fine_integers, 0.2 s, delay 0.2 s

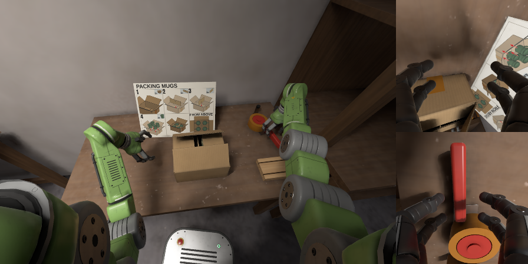R 667 -358 62, -1 0 -100, -38 93 0, 52, tips 18 -34 146, 18 34 147, -18 34 146, -18 -33 147. L 470 275 111, 40 -24 -89, 90 31 32, 87, tips 18 51 147, 18 -51 147, -18 -51 147, -18 51 146. Base. Head 5 52. Camera 109 6 722, 61 5 -79, 9 -100 0
66731,-35840,6193,6049,-30694,-13,5196,1849,-3359,14637,1842,3437,14651,-1842,3403,14633,-1842,-3348,14680,47010,27512,11145,16065,21223,728,8653,1833,5119,14666,1842,-5135,14683,-1842,-5146,14658,-1842,5125,14646,0,0,0,866,9070

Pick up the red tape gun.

67158,-36018,3022,6039,-30867,-71,3670,1849,-2520,14640,1842,2639,14656,-1842,2605,14638,-1842,-2501,14685,46965,27486,11115,16065,21222,720,8635,1833,5094,14666,1842,-5152,14681,-1842,-5118,14659,-1842,5157,14644,15,2,0,852,9070
